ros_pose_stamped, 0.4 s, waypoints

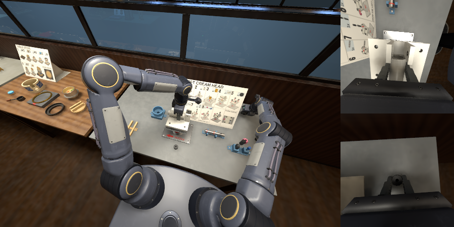R 756 -394 17, 40 2 -91, 5 -100 0, 28. L 454 83 191, 0 0 -100, -100 0 0, 40. Base. Camera 46 20 743, 58 17 -79, 28 -96 0
right_pose: {position: {x: 0.7565, y: -0.3943, z: 0.0171}, orientation: {x: -0.978, y: -0.023, z: -0.207, w: 0.006}}
right_gripper: {position: 0.0275}
left_pose: {position: {x: 0.4543, y: 0.0835, z: 0.1914}, orientation: {x: 0.707, y: -0.707, z: 0.001, w: 0.002}}
left_gripper: {position: 0.0398}
base: {forward: 0.0000, left: 0.0000, turn_left: 0.000}

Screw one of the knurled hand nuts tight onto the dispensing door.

right_pose: {position: {x: 0.7439, y: -0.3879, z: 0.0863}, orientation: {x: -0.961, y: -0.184, z: -0.203, w: 0.040}}
right_gripper: {position: 0.0158}
left_pose: {position: {x: 0.4542, y: 0.0834, z: 0.1930}, orientation: {x: 0.707, y: -0.707, z: 0.002, w: 0.003}}
left_gripper: {position: 0.0287}
base: {forward: -0.0003, left: -0.0002, turn_left: 0.000}
